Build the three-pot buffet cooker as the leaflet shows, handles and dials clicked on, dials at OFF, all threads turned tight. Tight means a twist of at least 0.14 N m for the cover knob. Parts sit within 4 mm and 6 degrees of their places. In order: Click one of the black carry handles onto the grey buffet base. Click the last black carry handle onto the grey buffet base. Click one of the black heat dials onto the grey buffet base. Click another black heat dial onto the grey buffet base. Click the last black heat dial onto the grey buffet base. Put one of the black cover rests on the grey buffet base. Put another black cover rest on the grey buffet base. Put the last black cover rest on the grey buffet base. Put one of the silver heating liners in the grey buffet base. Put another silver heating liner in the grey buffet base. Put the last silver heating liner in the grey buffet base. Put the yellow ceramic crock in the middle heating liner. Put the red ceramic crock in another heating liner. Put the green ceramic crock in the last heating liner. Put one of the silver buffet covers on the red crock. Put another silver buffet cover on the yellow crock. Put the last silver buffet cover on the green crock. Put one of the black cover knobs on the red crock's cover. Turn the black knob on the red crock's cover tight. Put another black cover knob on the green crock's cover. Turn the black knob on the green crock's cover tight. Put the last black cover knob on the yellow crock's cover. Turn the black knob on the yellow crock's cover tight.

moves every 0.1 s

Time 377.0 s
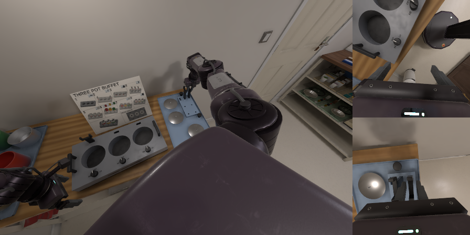C556 R529665429493598520595500532026e537569345 L398638253500600500576500435110e388531188 E451555

R500501496e492504499
Re495502500
hold
R500498496500500500474
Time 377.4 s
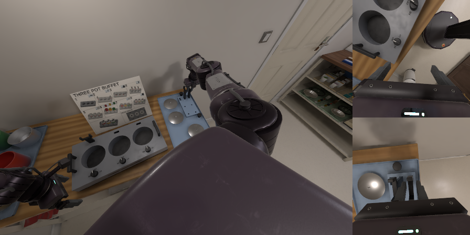C556 R529665430493598520595500532026e535570345 L398638253500600500576500435110e388531188 E451555

hold
hold
hold
hold
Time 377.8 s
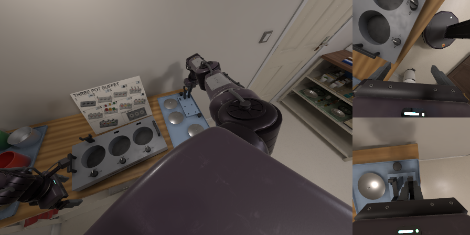C556 R529665430493598520595500532011e535570344 L398638253500600500576500435110e388531188 E451555

hold
R500497495e504498501
R500488496e516489503
R501477496e524482504
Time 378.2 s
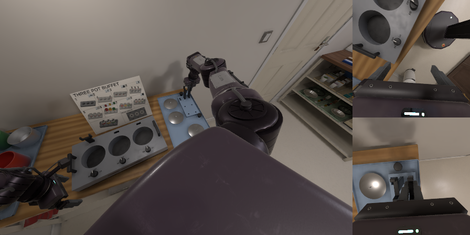C556 R529662429494598520595500532011e539567345 L398638253500600500576500435110e388531188 E451555

R502466495e525478503
R501458496
R499455496
R499456496
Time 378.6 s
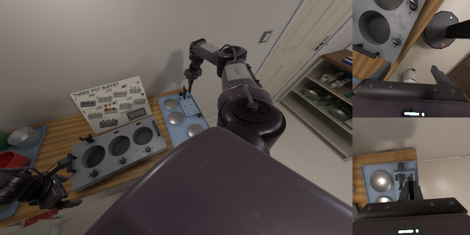C556 R529644429493598520595500532011e551557345 L397638253500600500576500435110e388531188 E451555

R499460497
R499465497
R500473497
R501482498
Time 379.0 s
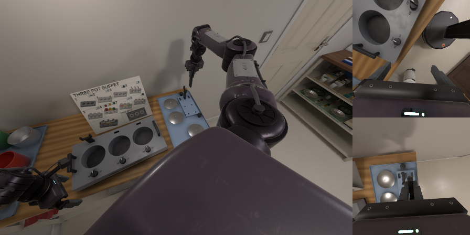C556 R529630429493598520595500532011e555551345 L397638253500600500576500435110e388531188 E451555

R500490498
hold
hold
hold
R493498491500496499500
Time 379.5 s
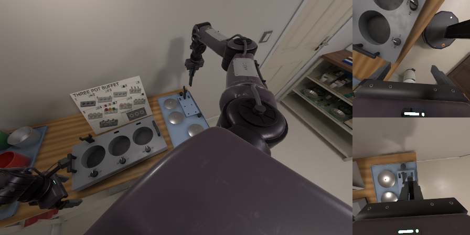C556 R529629429493598520595500532011e555551345 L397638253500600500576500435110e388531188 E451555

R484497483499491499500
R474497475499486499500
R464498468498481498500
R458500462498477498500
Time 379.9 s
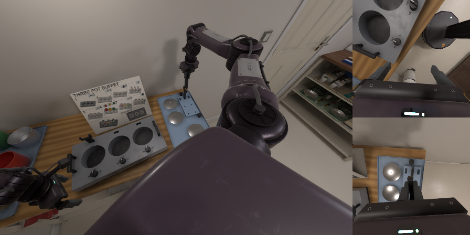C556 R517629419492598516586498551011e558550344 L397638253500600500576500435110e388531188 E451555

R454501459498475499500e497497502
R453503458498475499500
R452503458498474499500
R454504458498474499500
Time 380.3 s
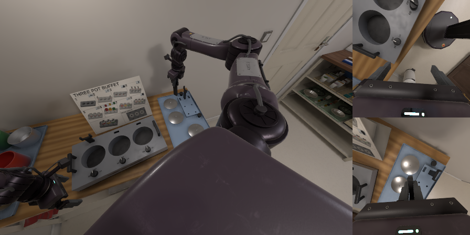C555 R496630402489599510559498580011e557550345 L397638253500600500576500435110e388531188 E451555

R453504459498474500500
R453504459498474501500
R454503458499474501500
R454502459500475501500e473499504
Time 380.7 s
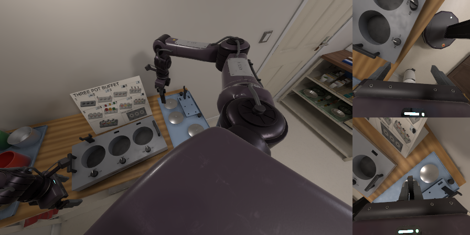C556 R475632384486599503523500597011e549551346 L398638253500600500576500435110e388531188 E451555

R453502459499475502500e468499504
R453503459499474503500e465502504
R455506459500475503500e465503502
R458508462500477503500
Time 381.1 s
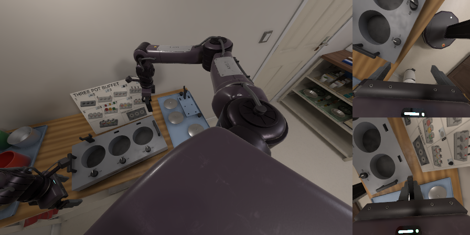C555 R454635366483599496483501599011e535551348 L398637253500600500576500435110e389531189 E451555

R463510467500480503500
R471514474500484503500
R480517481500488502500
R489515489500493501500
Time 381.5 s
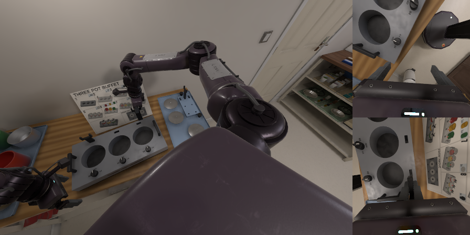C555 R441641355482598491458500591011e524554347 L398637253500600500576500435110e389531189 E451555

R496512494
R499506498501500501500
hold
hold
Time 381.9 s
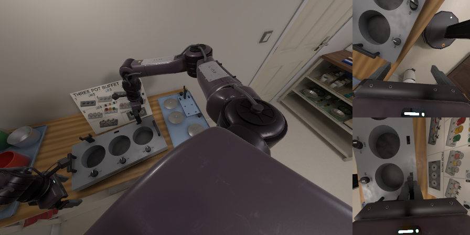C555 R439645354481598492456499590011e523556346 L398637253500600500576500435110e389531188 E451555

hold
hold
hold
R501499500
R502499501
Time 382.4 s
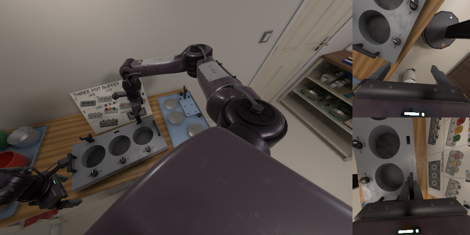C555 R439644354481598491456499590011e523556347 L398637253500600500576500435110e389531188 E451555

hold
hold
hold
R496502496
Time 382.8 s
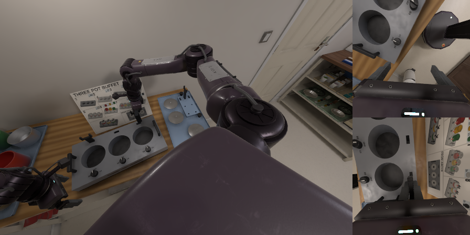C555 R439644354481598491456499590011e523556347 L398637253500600500576500435110e389531188 E451555

R492505494
R494506495
R498506498
R500507499
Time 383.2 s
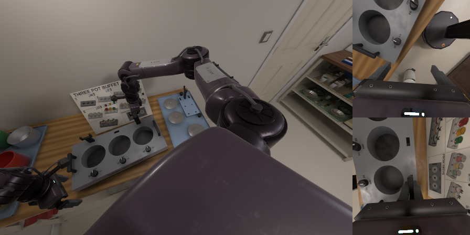C555 R437647353481598491456500590011e520558346 L398637253500600500576500435110e389531189 E451555

R502506499
R502503499
hold
hold
hold
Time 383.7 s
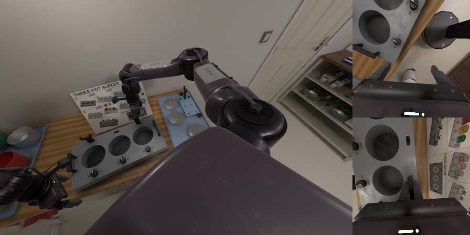C555 R437649353481598491456499590011e520558346 L398637253500600500576500435110e389531188 E451555

R501509499
R501518499
R501520499
R501517499
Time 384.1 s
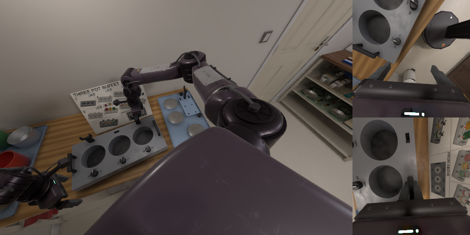C555 R437656353481598491456500590011e518561345 L398637253500600500576500435110e389531188 E451555

R501513499
R501509499500500500515
R501504499
hold
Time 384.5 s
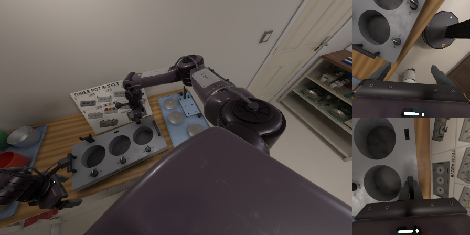C555 R437661353481598491456500590017e517564344 L398637253500600500576500435110e389531188 E451555

hold
hold
hold
R501489499
R501478499
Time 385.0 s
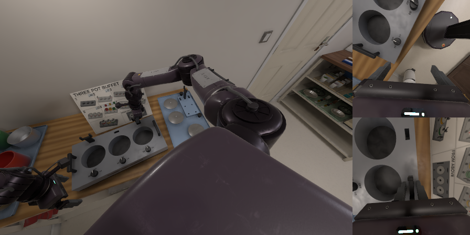C555 R437659353481598491456500590026e518563344 L398637253500600500576500435110e389531188 E451555

R502471500e501484503
R505470502500502500500
R512472509500507499500
R523477518500512498500
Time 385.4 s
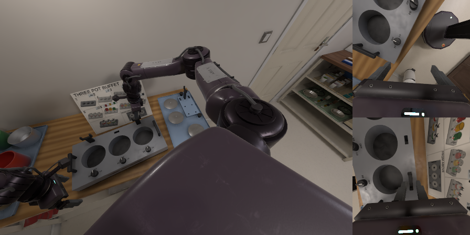C555 R439647355481598492461500592026e522557347 L398638253500600500576500435110e389531189 E451555

R534483529500519497500
R543488537499525497500
R548494540499527497500
R548498541500527497500
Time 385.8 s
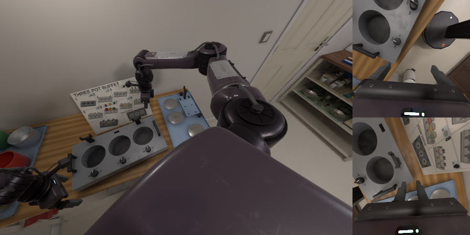C555 R457641370484599498495501600026e536555348 L398638253500600500576500435110e389531188 E451555

R547500541501528498500
R547499540501528499500e521498499
R547499540501528499500e518495498
R547499540501528499500
